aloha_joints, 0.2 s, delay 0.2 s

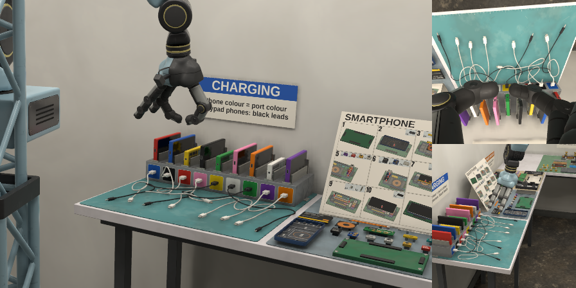R joints -5 35 -43 123 -123 -30 35, 573 -296 240, 20 -8 -98, 44 90 1, 14, tips 0 -20 158, 30 125 157, 0 18 160, -30 122 159. Torso joints 645. Camera -938 -542 495, 97 10 -20, 12 -99 5
[-0.081, 0.602, -0.751, 2.144, -2.149, -0.516, 0.616, 0.09, 0.000, -0.020, 0.158, 0.030, 0.125, 0.157, 0.000, 0.018, 0.160, -0.030, 0.122, 0.159, 0.645]

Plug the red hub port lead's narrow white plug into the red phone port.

[0.032, 0.538, -0.586, 2.239, -1.801, -0.313, 0.536, 0.10, 0.000, -0.020, 0.158, 0.030, 0.125, 0.157, 0.000, 0.017, 0.160, -0.030, 0.125, 0.157, 0.644]
